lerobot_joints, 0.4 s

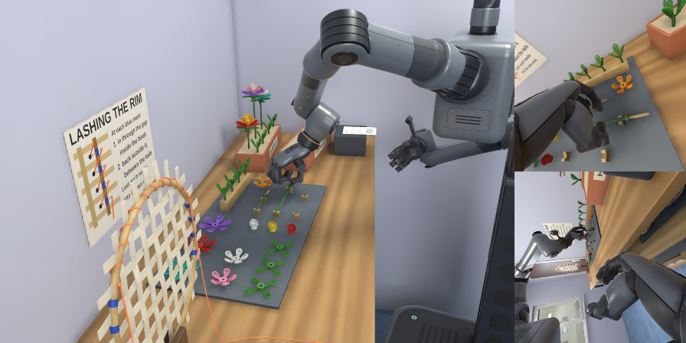R joints -43 15 -10 111 -75 83 -160, 217 -57 941, -34 83 44, 64 55 -53, 50, tips 17 13 124, 27 79 125, 6 80 125, -16 80 121. L joints 106 72 -126 119 -128 59 -64, 489 248 908, 0 0 -100, -85 -52 0, 9, tips 17 -28 108, 26 -64 109, 6 -44 75, -13 -40 67. Torso joints 683. Base. Camera -26 1328 1491, 45 -79 -41, -88 -47 -5
{"right_j1.pos": -43.3, "right_j2.pos": 15.3, "right_j3.pos": -10.1, "right_j4.pos": 110.8, "right_j5.pos": -75.3, "right_j6.pos": 82.6, "right_j7.pos": -160.2, "right_grip.pos": 52, "right_thumb_x.pos": 17.2, "right_thumb_y.pos": 13.4, "right_thumb_z.pos": 123.8, "right_index_x.pos": 26.5, "right_index_y.pos": 79.5, "right_index_z.pos": 124.8, "right_middle_x.pos": 5.6, "right_middle_y.pos": 80.2, "right_middle_z.pos": 124.7, "right_ring_x.pos": -15.6, "right_ring_y.pos": 80.3, "right_ring_z.pos": 121.2, "left_j1.pos": 105.9, "left_j2.pos": 71.8, "left_j3.pos": -126.1, "left_j4.pos": 119.5, "left_j5.pos": -127.7, "left_j6.pos": 58.7, "left_j7.pos": -64.3, "left_grip.pos": 9, "left_thumb_x.pos": 17.1, "left_thumb_y.pos": -28.3, "left_thumb_z.pos": 107.6, "left_index_x.pos": 25.5, "left_index_y.pos": -64.1, "left_index_z.pos": 108.9, "left_middle_x.pos": 5.6, "left_middle_y.pos": -43.8, "left_middle_z.pos": 74.8, "left_ring_x.pos": -13.1, "left_ring_y.pos": -40.4, "left_ring_z.pos": 66.7, "t1.pos": 682.7, "forward.pos": 0.0, "left.pos": 0.0, "turn_left.pos": 0.0}

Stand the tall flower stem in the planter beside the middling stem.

{"right_j1.pos": -43.2, "right_j2.pos": 15.3, "right_j3.pos": -10.1, "right_j4.pos": 110.8, "right_j5.pos": -75.3, "right_j6.pos": 82.6, "right_j7.pos": -160.2, "right_grip.pos": 52, "right_thumb_x.pos": 17.2, "right_thumb_y.pos": 12.8, "right_thumb_z.pos": 123.8, "right_index_x.pos": 26.6, "right_index_y.pos": 79.0, "right_index_z.pos": 124.8, "right_middle_x.pos": 5.6, "right_middle_y.pos": 80.7, "right_middle_z.pos": 124.7, "right_ring_x.pos": -15.9, "right_ring_y.pos": 79.8, "right_ring_z.pos": 121.1, "left_j1.pos": 105.0, "left_j2.pos": 71.0, "left_j3.pos": -126.0, "left_j4.pos": 119.0, "left_j5.pos": -128.5, "left_j6.pos": 58.6, "left_j7.pos": -63.3, "left_grip.pos": 10, "left_thumb_x.pos": 16.9, "left_thumb_y.pos": -28.1, "left_thumb_z.pos": 107.7, "left_index_x.pos": 25.4, "left_index_y.pos": -64.2, "left_index_z.pos": 109.0, "left_middle_x.pos": 5.6, "left_middle_y.pos": -43.8, "left_middle_z.pos": 74.9, "left_ring_x.pos": -13.1, "left_ring_y.pos": -40.4, "left_ring_z.pos": 66.8, "t1.pos": 682.6, "forward.pos": 0.0, "left.pos": 0.0, "turn_left.pos": 0.0}
